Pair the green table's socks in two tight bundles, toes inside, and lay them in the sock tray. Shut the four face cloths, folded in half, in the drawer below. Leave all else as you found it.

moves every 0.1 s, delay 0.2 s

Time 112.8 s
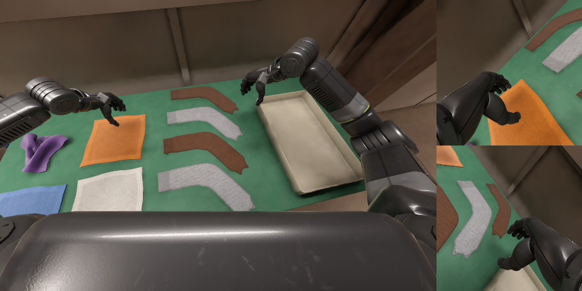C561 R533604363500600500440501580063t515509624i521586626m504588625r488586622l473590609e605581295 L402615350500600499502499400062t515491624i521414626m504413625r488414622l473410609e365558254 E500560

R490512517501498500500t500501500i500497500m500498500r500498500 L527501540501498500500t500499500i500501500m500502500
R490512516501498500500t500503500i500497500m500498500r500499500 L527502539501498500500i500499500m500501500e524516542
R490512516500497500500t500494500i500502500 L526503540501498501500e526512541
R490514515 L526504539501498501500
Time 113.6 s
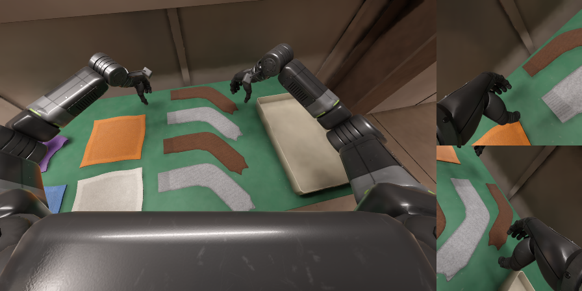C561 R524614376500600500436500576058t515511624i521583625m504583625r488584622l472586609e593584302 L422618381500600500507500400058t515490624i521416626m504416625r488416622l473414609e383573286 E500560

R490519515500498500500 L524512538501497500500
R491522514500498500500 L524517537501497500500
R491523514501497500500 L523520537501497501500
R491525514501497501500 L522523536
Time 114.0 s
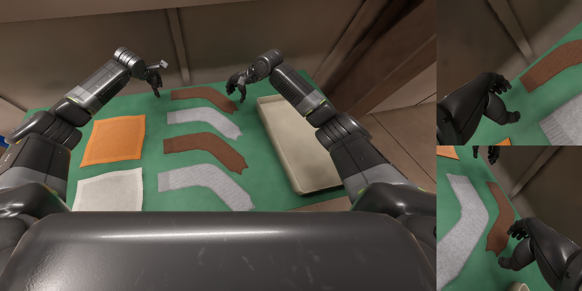C561 R520622382500600499433501574058t515510624i521583625m504583625r488584622l472586609e586585304 L431622396501600499511499401058t515490624i521416626m504416625r488416622l473414609e396576299 E500560

R491525513501497501500 L522523535501498501500
R493522510 L518521529501498500500
R495516507 L514516521501498500500
R497509503500499500500 L507508511
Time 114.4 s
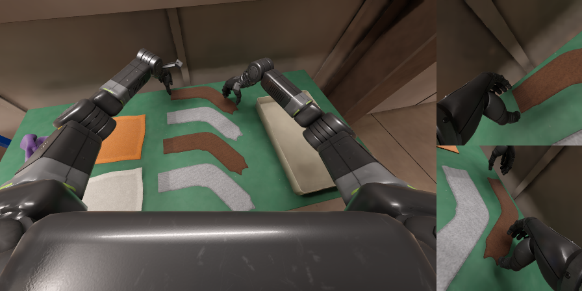C561 R517632387500600500430500572058t515510624i521583625m504583625r488584622l472586609e578587306 L439631409500600499514499401058t515490624i521416626m504416625r488416622l473414609e415577309 E500560

hold
R500499499 L499499499
hold
hold
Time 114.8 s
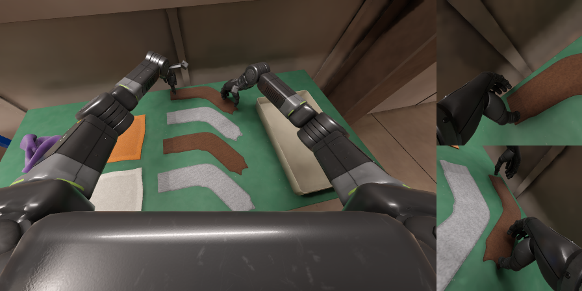C561 R516635389500600500429500571058t515510624i521583625m504583625r488584622l472586609e574588307 L442635414500600500515500401058t515490624i521416626m504416625r488416622l473414609e427575313 E500560

hold
hold
R500498499 L500498497
L500497497
hold
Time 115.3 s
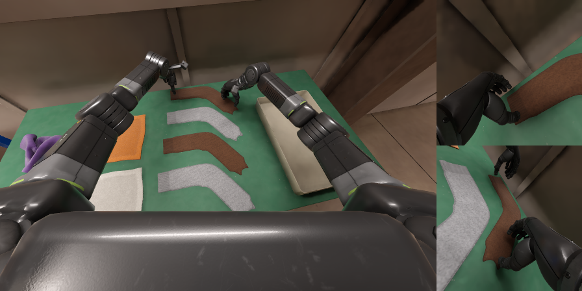C561 R516635389500600500429500571058t515510624i521583625m504583625r488584622l472586609e574588307 L442635414500600500515500401058t515490624i521416626m504416625r488416622l473414609e427576313 E500560

hold
hold
R500500498 L501500498t500497500i500502500m500503500r500503500l500503500
R500503498 L501503498t500496500i500504500m500505500r500504500l500504500
R500506498 L500506497t500499500i500500499m500501500
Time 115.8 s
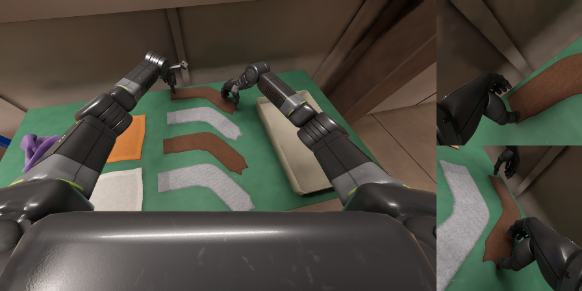C561 R516635389500600500429500571058t515510624i521583625m504583625r488584622l472586609e574588307 L441635413500600500515500401058t515490624i521416626m504416625r488416622l473414609e426576313 E500560

R500508499 L499508497t500493500i500503500m500502500
R500508499501500499500 L499509497t500499500i500502500
R500508499 L499509497t500496500i500503500m500502500
R500507499 L499507497t500502500i500501500
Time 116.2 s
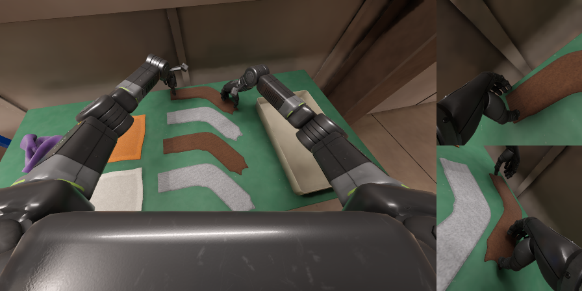C561 R515638389500600500429500571058t515510624i521583625m504583625r488584622l472586609e574588307 L441637413500600500515500401050t515484624i521420625m504420625r488420622l473418609e426577313 E500560

R500505499 L499505497500499500500
Li500499500
hold
hold
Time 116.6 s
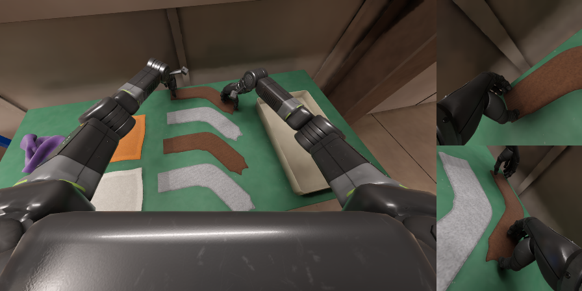C561 R515640389501600500429500571058t515510624i521583625m504583625r488584622l472586609e573590306 L441641412500600500516500401049t515485624i521421625m504421625r488420622l473418609e427578312 E500560

hold
R500500498 L500499498
R500501499 L500501498
R501502499 L500502498
R501502499 L501502499
R500502499 L501501499
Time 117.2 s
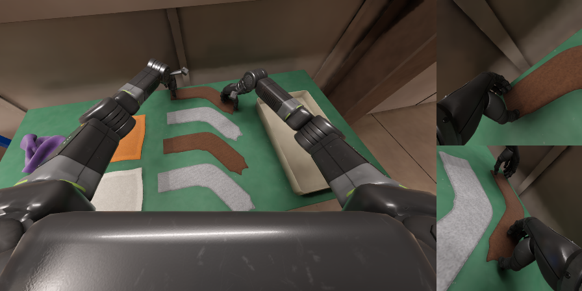C561 R515641389501600501429500571058t515510624i521583625m504583625r488584622l472586609e573590306 L441641412500600500516500401050t515486624i521420625m504421625r488420622l473418609e427578312 E500560

R500502499 L501501498
R500502499 L500501498
R500502498 L500502498
R500502498 L500502498
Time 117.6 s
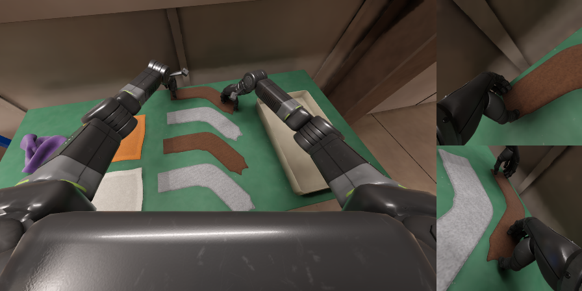C561 R515642389501600500429500571058t515510624i521583625m504583625r488584622l472586609e572590306 L441642413500600500516500401050t515486624i521420625m504421625r488420622l473418609e428578312 E500560

R500502499 L501502498
R501503499 Lm500499500
L500502498
hold
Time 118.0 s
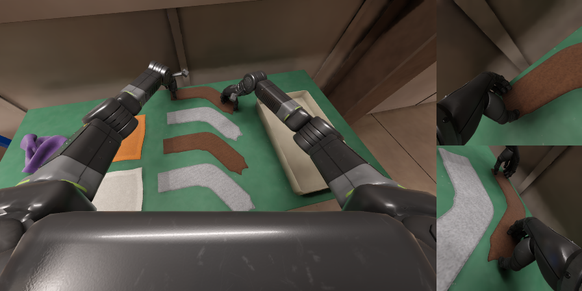C561 R515643389500600501429500571058t515510624i521583625m504583625r488584622l472586609e572591306 L441643413500600500516500401050t515486624i521420625m504421625r488420622l473418609e429579313 E500560

Rm500501501 Li500501500
hold
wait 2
Rt500506500i500494500m500495500r500494500l500494500 Lt500495500i500506500m500505500r500506500l500505500
Rt500512500i500489500m500489500r500489500l500489500 Li500510500m500510500r500510500l500510500
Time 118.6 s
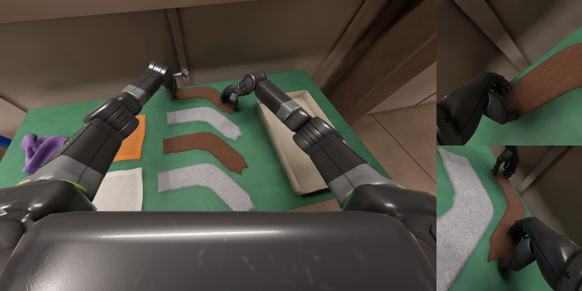C561 R515643390500600501429499571058t515510624i521583625m504583625r488584622l472586609e572591306 L441643413500600500516500401050t515486624i521421625m504421625r488420622l473418609e429579313 E500560

Rt500513499i500494500m500497500r500495500l500495500 L500502498i500505500m500505500r500505500l500505500
Rt502525495i500487498m500494499r500496500l500496500 Lt500496500i500505500m500504500r500505500l500504500
Rt503534489i500481496m500490498r500495500l501496500 L500502498t500496500m500502500l500503500
Rt502526491r500494500l501494500 Lt500495500
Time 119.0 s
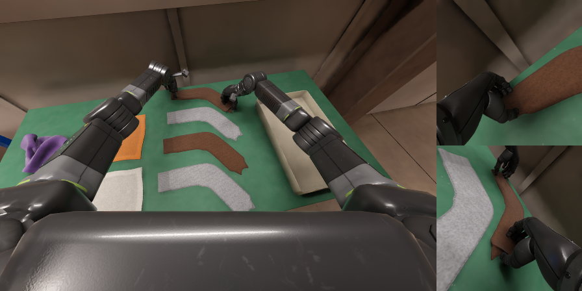C561 R515643390500600501429499571038t515523624i521576625m504576625r488576622l472578609e572591306 L441643413500600500516500401039t515482624i521428625m504428625r488427622l472425609e429579313 E500560

R501502499t501509497m500492499r500492500l500492500 Lt500498500m500499500
Rt499496503i500497500m500496501r500492500l500492500 Lt501488498i500506499m500503500r500505500l500505500
R501502499t499492504i500499500m500499501l500494500 Lt502477494i500512497m500506499r500506500l500505500
Rt499491504i500500501m500500501r500495500l500496500 Lt502477494i500512497m500507499l500505500
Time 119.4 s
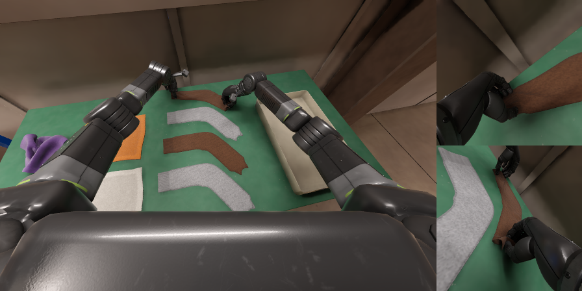C561 R515644390500600501429499571002t517547617i521562623m504565623r488568622l472569609e572591306 L441643413500600500516500401034t515479625i521431625m504430625r488430622l472429609e429579313 E500560

Rt500502500i500495500m500497500l500497500 Lt502476491i500514496m500509498r500504500l500504500
Rt502515494i499490498m500495499 Lt502482492i499512496m500508498r500504500l500505500
Rt502517493i499490497m500494499r500498500l500498500 L500501498r500505500l500505500
Rt501512495r500497500l500497500 Lt501486494i499512497m500505499r500504500l500504500
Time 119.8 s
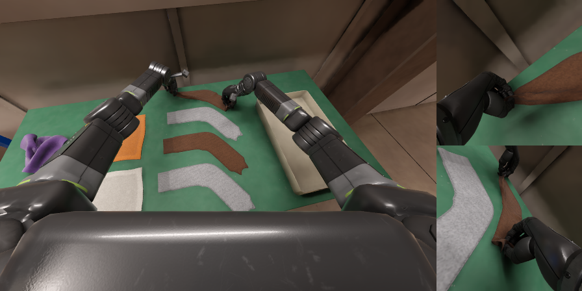C561 R515643390500600501429499571004t516542620i521559623m504562623r488562622l472564609e572591306 L441643413500600500516500401001t517457619i521442623m504439623r488437622l472435609e430579313 E500560

R502503498t501509497i500493498m500497500r500497500 Lt501489496i500511498m500504500r500504500l500503500
Rt501506498i500494498r500497500l500498500 L499502498t501492497i500509498r500503500l500503500
Rt502515494i500488497m500495499l500498500 Lt502482492i500515495m500507499r500504500l500504500
Rt503520490i499485495m500493498r500498500 Lt502478490i499517494m501508498
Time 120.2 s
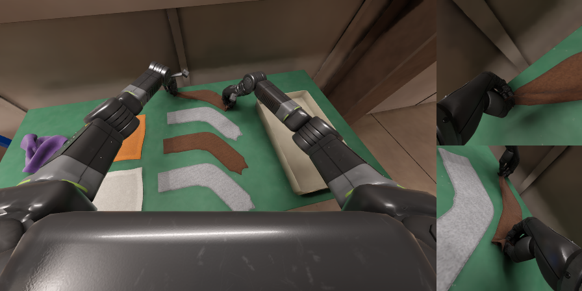C561 R515643390500600501429499571000t516544620i521559624m504560624r488559622l472561609e572591306 L441643413500600500516500401000t517457620i520443624m504442624r488443622l472440609e430579313 E500560

Rt503521490l500498500 Lt502477489i499517493r500503500l501503500
Rt503522489i499484494m501493498r500498500l500498500 Li499518493m500508497r500502500
R502503499i500483493m501493497l500498500 Lt503476488r500502500l500502500
Rt503522488i500482493m501492497r500498500l500498500 Li500519492r500502500l500502500
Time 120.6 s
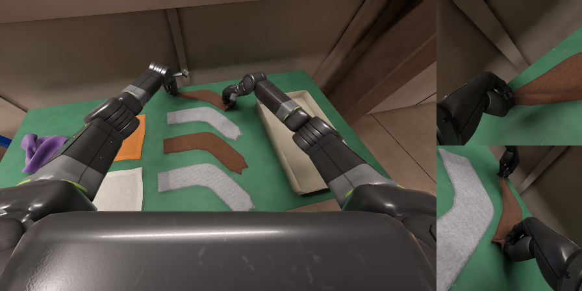C561 R515643390500600501429499571000t516545621i520559625m504558624r488557622l472558609e572591306 L441643413500600501516500401000t516457621i520443625m505444624r488446622l472445609e430579313 E500560

Rt503523488 L498503498t503475488i501520492m501508497r500502500l500502500
Lt504475487
Rm500492497r500499500 Lt503474487r500501500l500501500
Ri499481493l500499500 L500503498t502473486i497520491m501509496r500502500l500502500
Rr500499500
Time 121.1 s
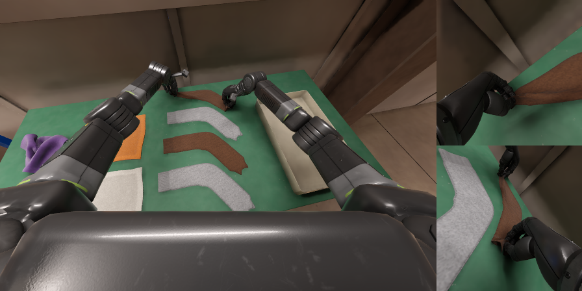C561 R515643390500600501429499571000t516545621i520559625m505558624r488554622l472556609e572591306 L441643413500600500516500401000t518458622i524444626m504445625r488449622l472447609e430579313 E500560

Rt503524487m500491496 Lt502473486i498521491
R502503499t504525487i501480492r500498500l501499500
hold
Lm500509496
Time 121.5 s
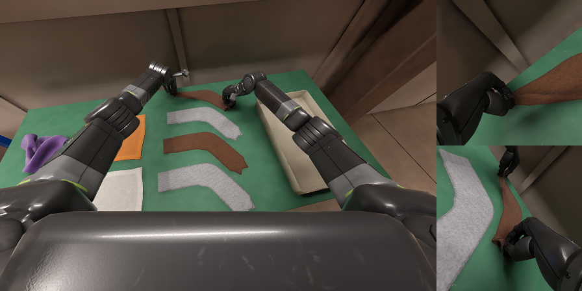C561 R515643390500600501429499571000t515545621i519559625m504557624r488553622l472555609e572591306 L441643413500600500516500401000t516457622i519443626m505445625r488451622l472449609e430579313 E500560

Rl500499500
Rm501491496
R501502498 L500502497
R501496498 L500496497
R501488498 L501488497i499522491r500501500
R501477499499501500500 L502477498
